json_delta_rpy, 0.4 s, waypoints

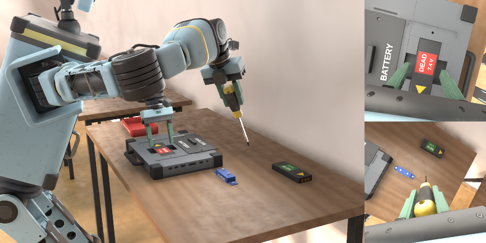R 543 -272 283, 34 12 -93, 78 -60 20, 33. L 374 66 69, 6 -30 -95, -98 -19 0, 66. Base. Camera 173 -1448 584, 18 94 -28, 98 -20 -5

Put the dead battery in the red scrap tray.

{"right": {"position": {"x": -0.1, "y": -0.1, "z": 0.4}, "grip": 0.00}, "left": {"position": {"x": -0.2, "y": -0.3, "z": -28.8}, "rotation": {"roll": -0.6, "pitch": 0.5, "yaw": -0.1}}}
